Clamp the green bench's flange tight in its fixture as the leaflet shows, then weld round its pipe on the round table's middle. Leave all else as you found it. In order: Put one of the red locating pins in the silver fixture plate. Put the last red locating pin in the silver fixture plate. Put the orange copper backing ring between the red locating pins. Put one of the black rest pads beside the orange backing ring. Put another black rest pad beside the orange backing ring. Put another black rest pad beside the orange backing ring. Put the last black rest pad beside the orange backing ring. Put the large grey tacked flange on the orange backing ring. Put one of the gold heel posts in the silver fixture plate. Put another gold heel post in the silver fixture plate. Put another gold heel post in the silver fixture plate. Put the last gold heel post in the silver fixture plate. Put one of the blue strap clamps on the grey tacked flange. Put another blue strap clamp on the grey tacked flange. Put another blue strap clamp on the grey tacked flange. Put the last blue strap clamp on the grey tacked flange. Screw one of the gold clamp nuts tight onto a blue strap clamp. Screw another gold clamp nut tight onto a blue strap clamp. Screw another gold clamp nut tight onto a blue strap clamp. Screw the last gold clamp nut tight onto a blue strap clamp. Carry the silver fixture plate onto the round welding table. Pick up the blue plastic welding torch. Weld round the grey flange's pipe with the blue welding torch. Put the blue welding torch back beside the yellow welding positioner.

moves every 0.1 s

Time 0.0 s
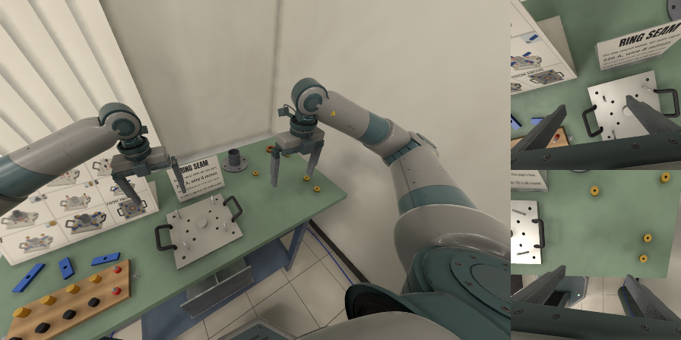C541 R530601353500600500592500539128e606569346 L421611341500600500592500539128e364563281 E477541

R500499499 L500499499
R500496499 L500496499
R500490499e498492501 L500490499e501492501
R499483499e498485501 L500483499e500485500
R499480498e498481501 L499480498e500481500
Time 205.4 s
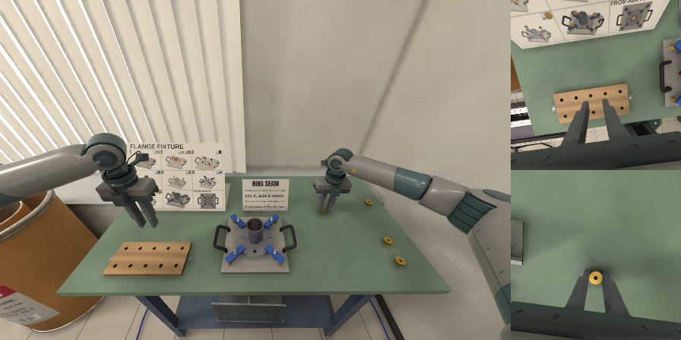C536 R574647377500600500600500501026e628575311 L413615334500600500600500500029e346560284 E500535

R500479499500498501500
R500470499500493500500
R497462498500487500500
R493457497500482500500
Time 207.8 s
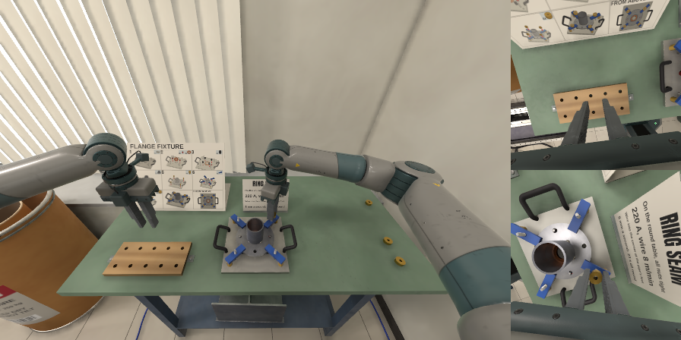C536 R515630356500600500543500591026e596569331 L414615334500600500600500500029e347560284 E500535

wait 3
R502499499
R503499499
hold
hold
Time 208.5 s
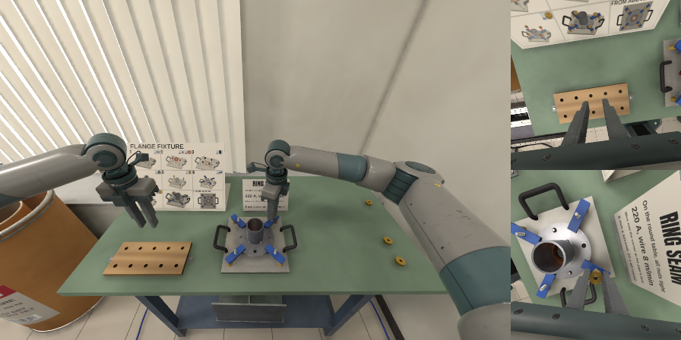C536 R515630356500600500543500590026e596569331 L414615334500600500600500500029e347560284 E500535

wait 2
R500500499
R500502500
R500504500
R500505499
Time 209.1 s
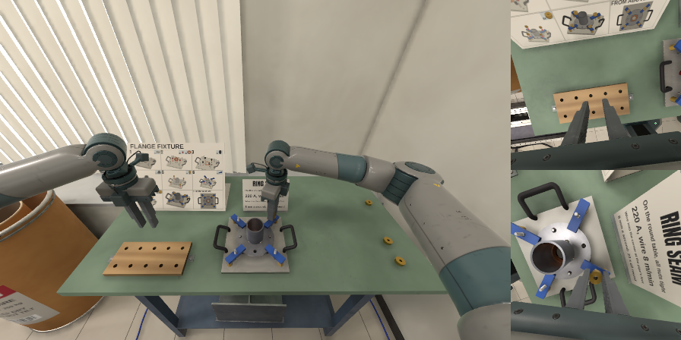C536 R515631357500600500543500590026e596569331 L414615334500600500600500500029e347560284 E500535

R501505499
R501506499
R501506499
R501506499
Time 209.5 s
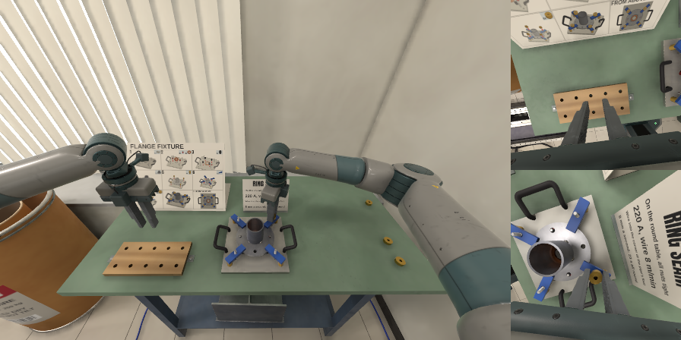C536 R515633357500600500543500590026e596571331 L414615334500600500600500500029e347560284 E500535

R501506499
R501506499
R501504499
hold
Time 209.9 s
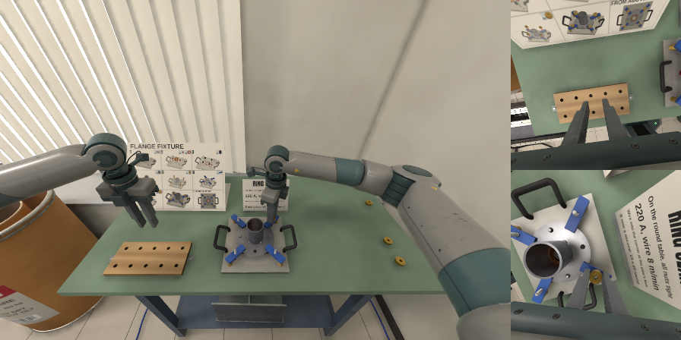C536 R515635357500600500543500590025e596572331 L414615334500600500600500500029e347560284 E500535

hold
hold
R501499499500500500500
hold
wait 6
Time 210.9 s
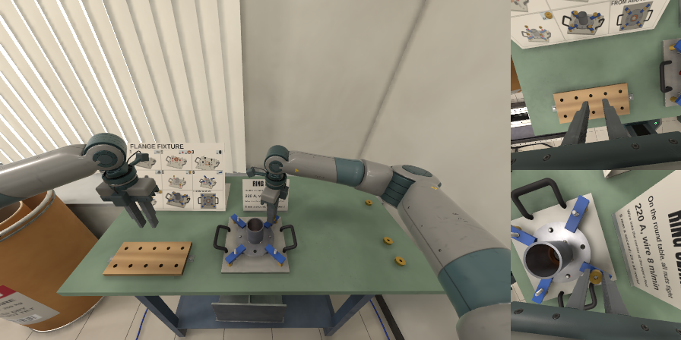C536 R515635357500600500543501590025e596572331 L414615334500600500600500500029e347560284 E500535

R501500499500522500500
R501501499500545500500
R502502499500564500500
R501502499500572500500
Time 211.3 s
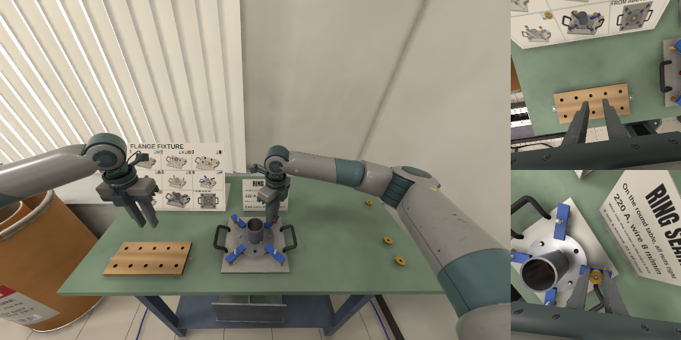C536 R515635357500600500572500569025e596573331 L414615334500600500600500500029e347560284 E500535

R501502499500574500500
R501502499500575500500
R501502499500575500500
R501502499500575500500
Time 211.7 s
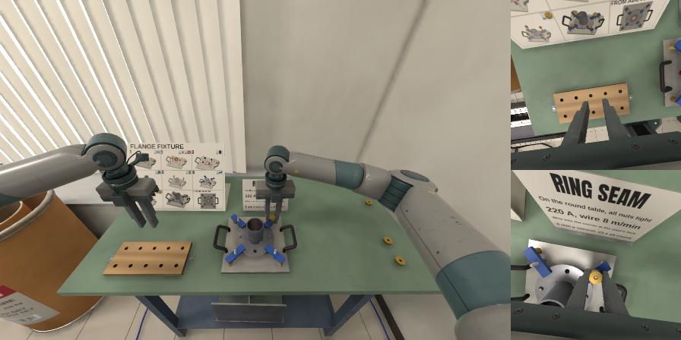C536 R515635357500600500600500495025e596576330 L414615334500600500600500500029e347560284 E500535

R501502499500575500500
R500502499500575500500
R500502499500575500500
R500502499500575500500
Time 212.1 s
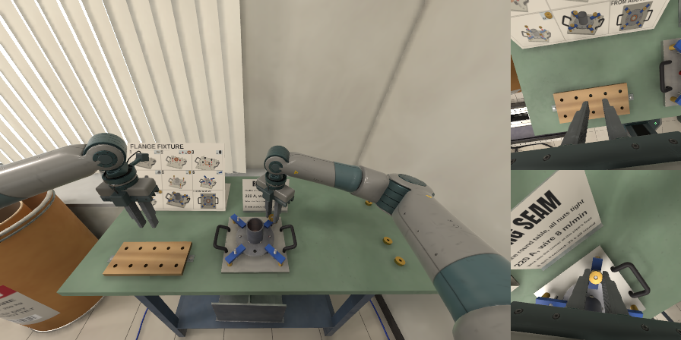C536 R515635357500600500564500423025e595579330 L414615335500600500600500500029e346560284 E500535

R500502499500575500500
R500502499500575500500
R499502500500575500500e495518497
R499502500500575500500
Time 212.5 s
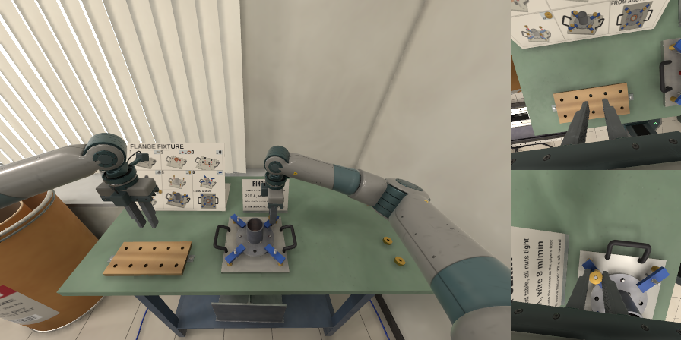C536 R515635357500600500487500401025e594582329 L414615335500600500600500500029e347560284 E500535

R499502500500575500500
R499502500500575500500
R499502500500575500500
R500502501501575500500
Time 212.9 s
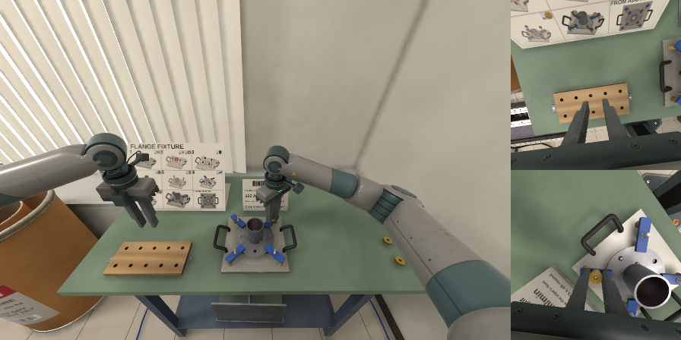C536 R515635357501600499419500442025e592587329 L414615335500600500600500500029e347560284 E500535

R500502501501575500500
R500502501501575500500
R500502501501575500500
R500502501501575500500e491522494
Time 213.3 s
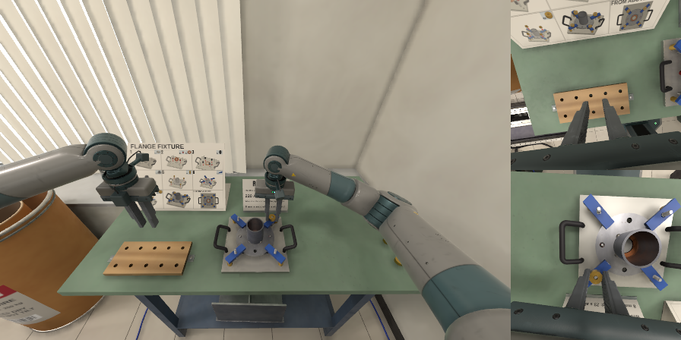C536 R515635357500600499402500520025e591592328 L414615335500600500600500500029e347560285 E500535

R501502501501573500500
R501502501501571500500e494512497
R501502501501571499500e497507498 L501499499
R501502501501571499500
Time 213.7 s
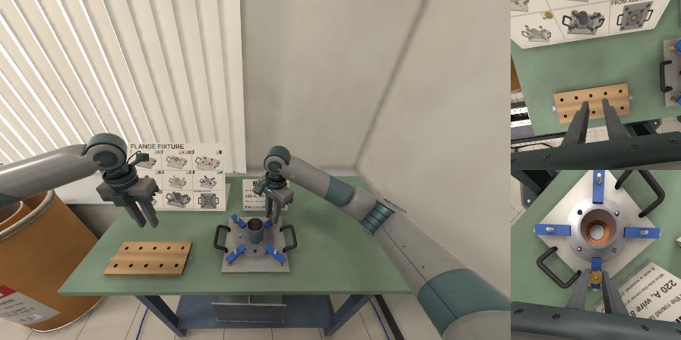C536 R515635357500600499445500584025e589597326 L414615335500600500600500500029e347560285 E500535

R501502501500556499500
R501502500500534499500
hold
hold
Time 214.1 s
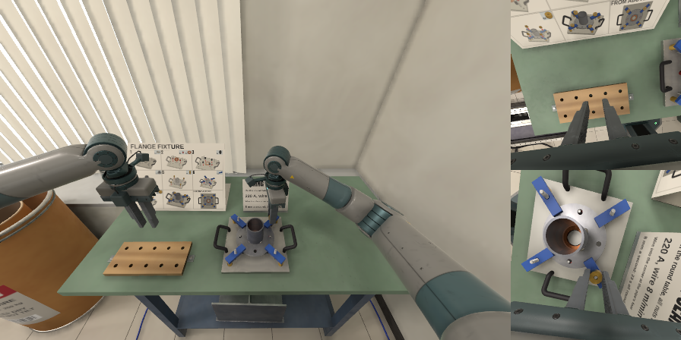C536 R515635357500600500491500600025e588599326 L414615335500600500600500500029e347560284 E500535

R502502500500501500500
hold
R501499499
hold
hold
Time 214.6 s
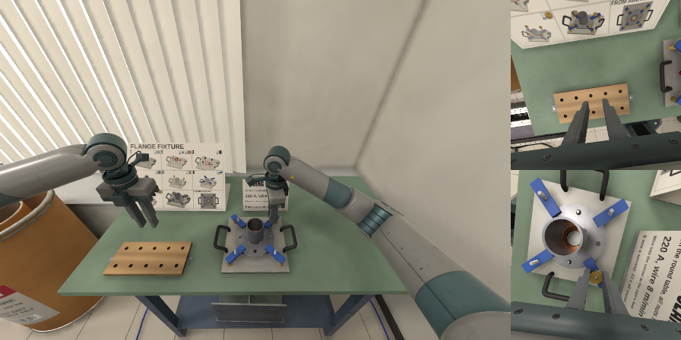C536 R515635357500600500492500600025e588599325 L414615334500600500600500500029e347560284 E500535

hold
hold
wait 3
R501500499500477500514e512472508
R501502500500455500511e522447513
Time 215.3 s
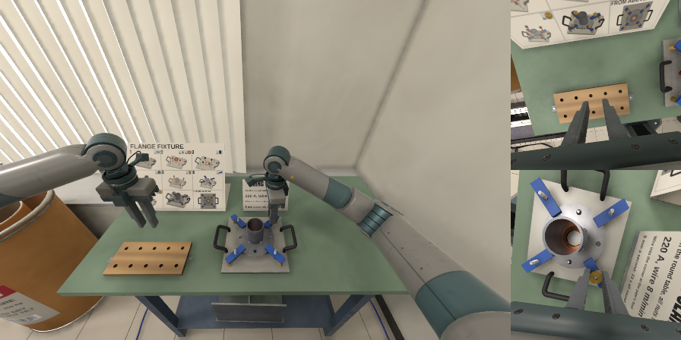C536 R515635356500600500488500599036e588598326 L414615334500600500600500500029e347560284 E500535

R502502500500436500500e525433515
R503501500500430500500
R502499499500427501500
R502499499500427501500
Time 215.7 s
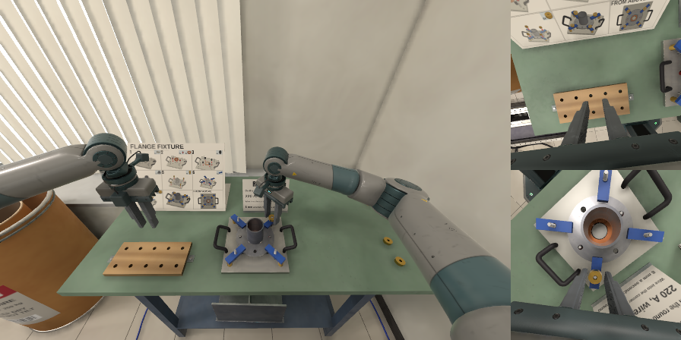C536 R515636357501600500425501566036e594581330 L414615334500600500600500500029e347560284 E500535

R501499499500427501500
R501499499500427500500
R501499499500426500500
R501498499500426500500
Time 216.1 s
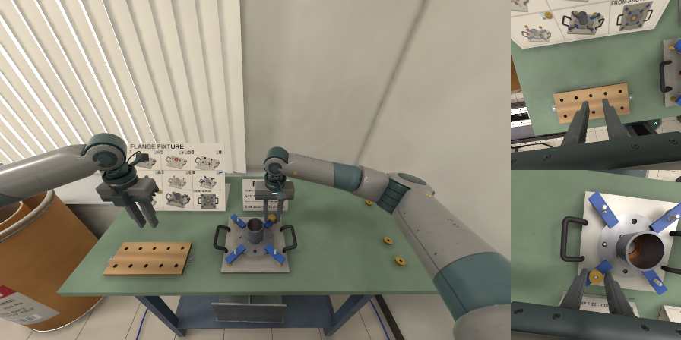C536 R515636357500600500400500492036e595577330 L414615334500600500600500500029e347560284 E500535

R501499499500426500500
R501499499500426500500
R501499499500426500500
R501499499500427500500
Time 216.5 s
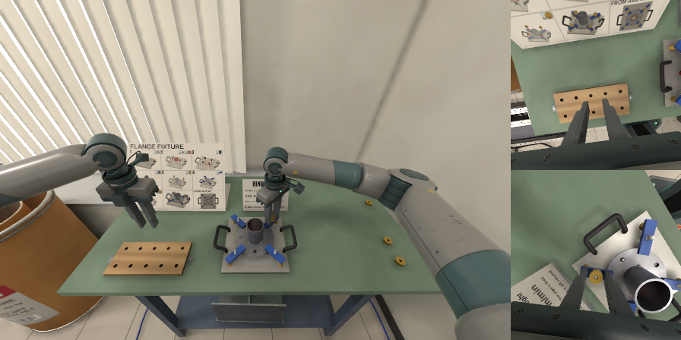C536 R515636357501600500438501422036e595574331 L414615334500600500600500500029e347560284 E500535

R501499499500427500500
R501500499499427500500
R501499499499426500500
R501499499500426500500
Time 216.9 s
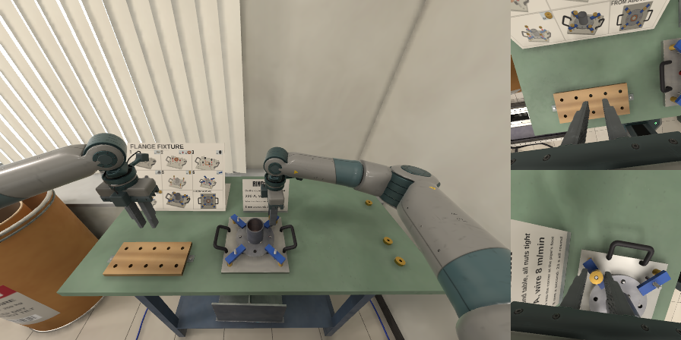C536 R515636357501600500513500401036e596572331 L414615334500600500600500500029e347560284 E500535

R501499499500426500500
R501499499500427500500
R501499499500427500500
R501499499500427500500
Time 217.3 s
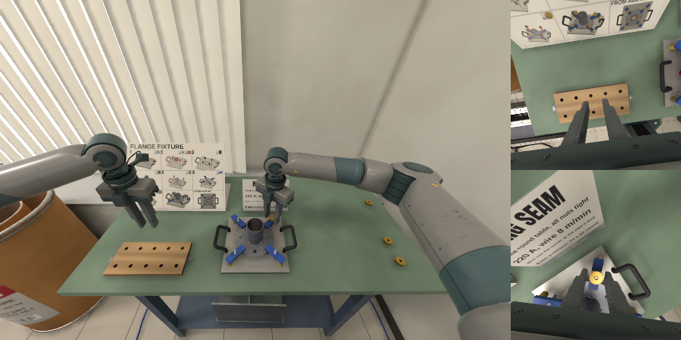C536 R515636357500600501581500441036e596569331 L414615334500600500600500500029e347560284 E500535

R501499499500426500500
R501499499499426500500
R501499499499426500500
R501499499500426500495
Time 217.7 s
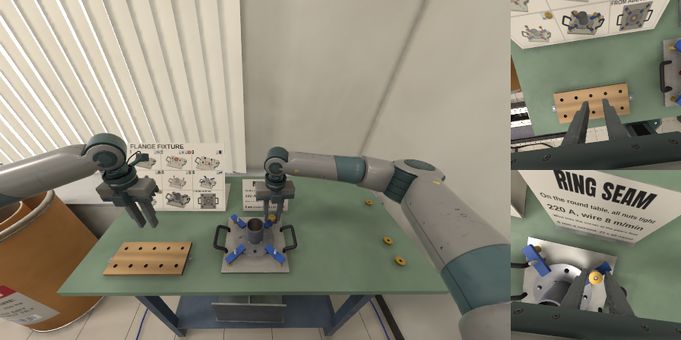C536 R515636357500600500598500518036e596567331 L414615334500600500600500500029e347560284 E500535

R501499499500427500500
R501499499500430500500e500491501
R501499499500449500500
hold
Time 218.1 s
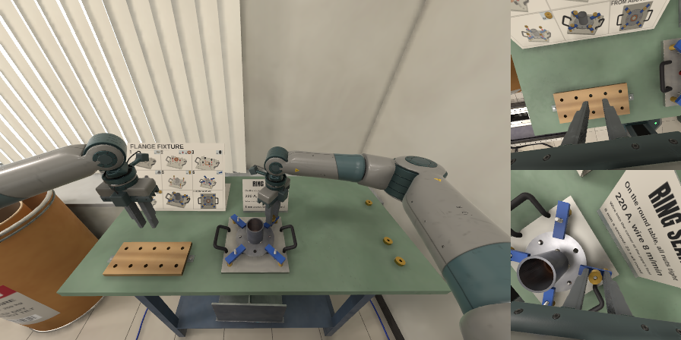C536 R515636357500600500559500581031e596565331 L414615334500600500600500500029e347560284 E500535

hold
R501499499500497500500
hold
hold
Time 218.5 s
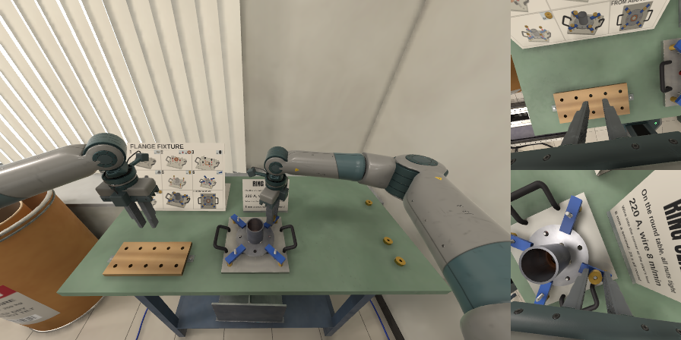C536 R515636357500600500550500586031e596564331 L414615334500600500600500500029e347560284 E500535

hold
R501499499500523500485
R501499499500545500500
R501499500501564500500
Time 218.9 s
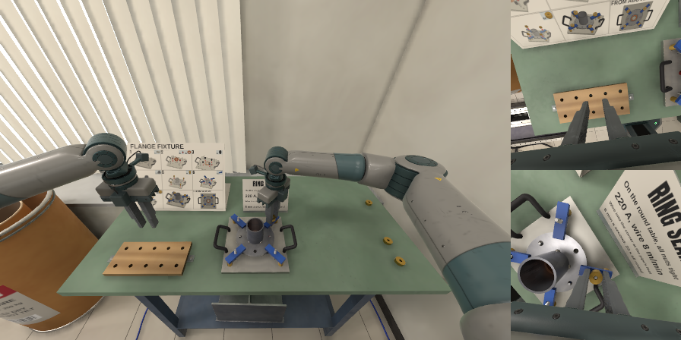C536 R515636357500600499572500570026e596565332 L414615334500600500600500500029e347560284 E500535

R501499499501571500500
R501499499501574500500
R501499499500575500500
R501499499500575500500
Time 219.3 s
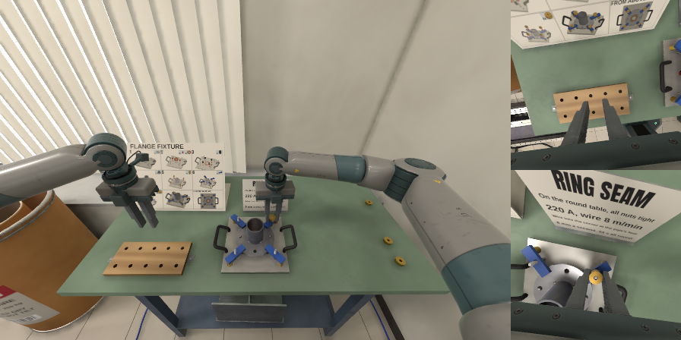C536 R515636357500600500600500496026e596567331 L414615334500600500600500500029e347560284 E500535

R501499499500575500500
R501499499500574500500
R500499499500574500500
R500499499500574500500
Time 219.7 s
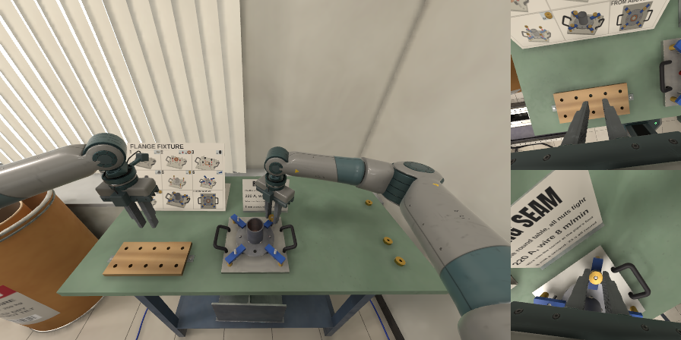C536 R515636357500600500566500425026e596569331 L414615334500600500600500500029e347560284 E500535

R500499499500575500500
R500499499500575500500
R500499500500575500500
R500499500500574500500
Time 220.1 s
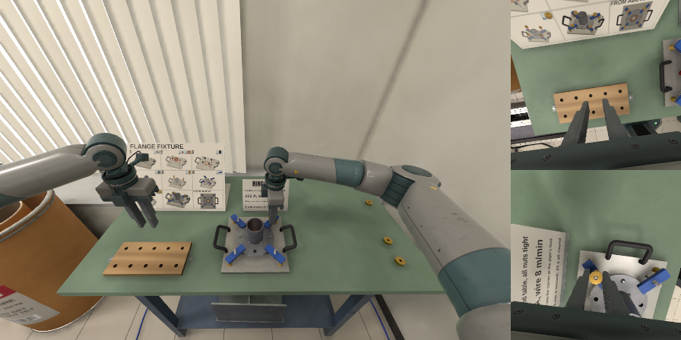C536 R515636357500600500490500401026e596572331 L414615334500600500600500500029e346560284 E500535

R500499500500574500500
R500499500500574500500
R500499500501575500500
R500499500501575500500e499507499
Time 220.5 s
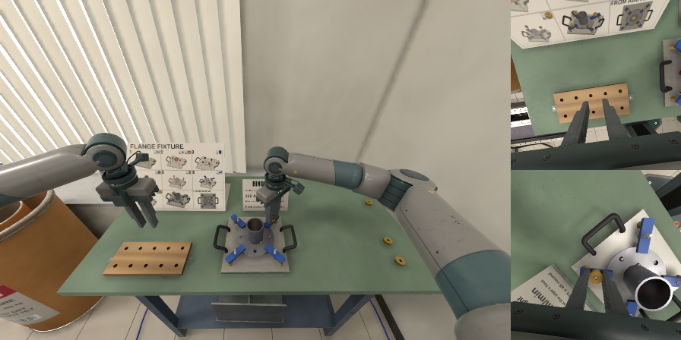C536 R515636357500600499420500439026e595575331 L414615334500600500600500500029e347560284 E500535

R500499500501575500500
R501499499500575500500
R501500499500574500500
R501500499500574500500
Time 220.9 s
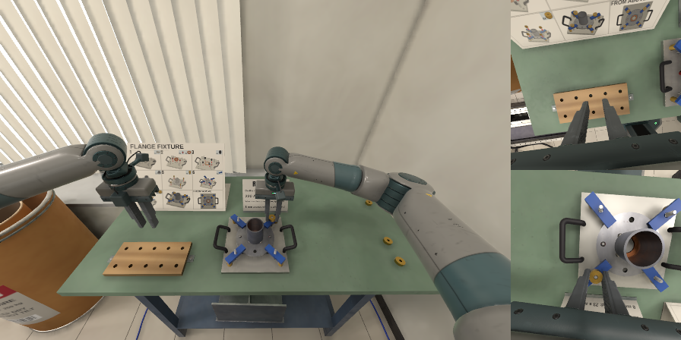C536 R515636357500600500401500517025e595577330 L414615334500600500600500500029e347560284 E500535

R500500499500574500500
R500500499500575500500
R500500499500575500500
R500500499500575500500
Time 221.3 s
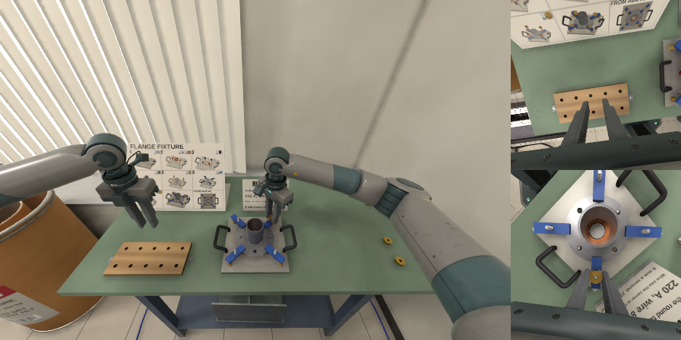C536 R515636357500600500445500584025e595581329 L414615334500600500600500500029e346560284 E500535

R500499499500571500500
R500499499500552500500
hold
hold
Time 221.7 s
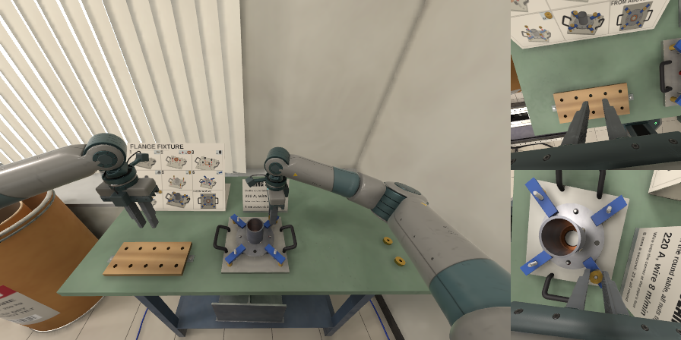C536 R515636357500600500497500600025e594584329 L414615334500600500600500500029e346560284 E500535

hold
hold
hold
R500499500500477500514
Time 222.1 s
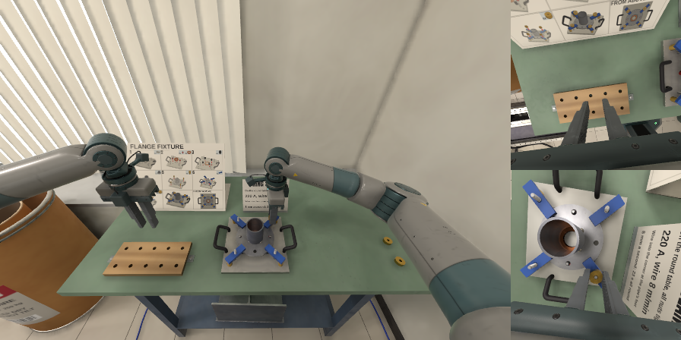C536 R515636357500600500498500600025e594584329 L414615334500600500600500500029e346560284 E500535

R500499500500454500511
R500500499500435500500
R501500499500428500500
R501499499500426500500
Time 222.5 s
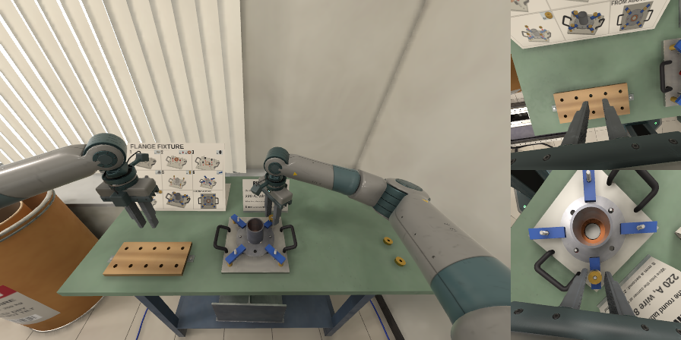C536 R515636357500600500436500577036e594582329 L414616334500600500600500500029e347560284 E500535

R502499498500425500500
R501499499500425500500
R501499499500425500500
R501499499500425500500
